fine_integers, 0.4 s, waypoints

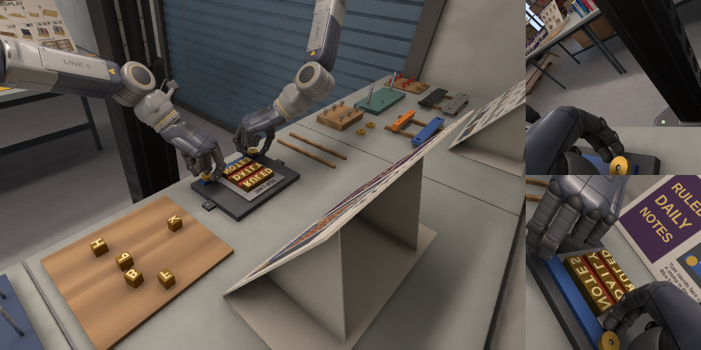R 309 -82 891, 7 5 -100, 88 47 8, 30, tips 15 24 124, 23 69 125, 6 70 125, -10 40 66, -22 39 60. L 317 75 890, -7 -5 -100, 78 61 -9, 30, tips 15 -24 124, 24 -69 125, 6 -69 125, -10 -41 66, -22 -39 60. Base. Camera 771 -430 1305, -51 62 -59, 75 66 5
30855,-8192,89115,16009,26627,1217,3025,1533,2437,12390,2347,6929,12517,600,6994,12522,-1023,4048,6577,-2160,3875,5959,31683,7476,88984,-13579,-27875,1229,3019,1512,-2399,12447,2398,-6938,12526,608,-6900,12510,-995,-4052,6634,-2164,-3879,5955,0,0,0

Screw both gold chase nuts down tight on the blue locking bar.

30958,-8116,89159,15994,26617,1207,2439,1533,2737,12390,2347,6529,12517,600,6494,12522,-1027,4054,6580,-2150,3917,5943,31667,7466,88992,-13578,-27873,1230,2205,1512,-2899,12447,2398,-6438,12526,608,-6400,12510,-1001,-4065,6583,-2141,-3873,5960,-10,-15,-6
